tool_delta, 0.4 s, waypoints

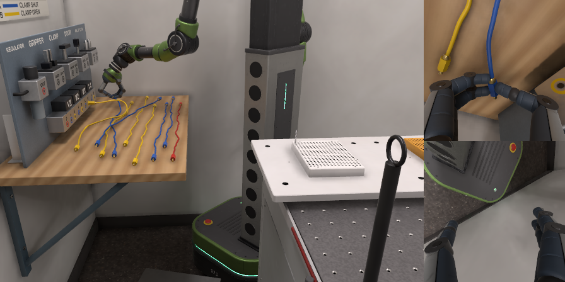R 324 723 1724, -37 92 15, -89 -40 22, 126, tips 0 -75 146, 12 74 147, -12 74 147. L -492 452 1706, -16 98 13, -84 -7 -53, 5, tips 0 9 126, 12 -13 131, -12 -13 131. Base. Camera 1346, 0 37 93, 100 1 0

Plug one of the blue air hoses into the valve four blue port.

R500500500t500500500i500500500m500500500 L542524486477513452495t500489494i500512493m500513493 B500500500
